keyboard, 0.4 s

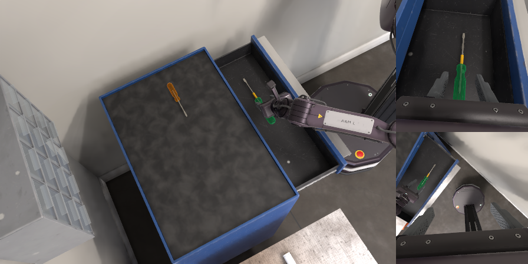R 222 829 929, 0 100 0, 31 0 95, 110. L 135 1246 658, -29 77 57, 89 0 45, 52. Camera 2159, -9 91 40, 100 10 0

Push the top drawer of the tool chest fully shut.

L> d3 r30 w10 i1 q2
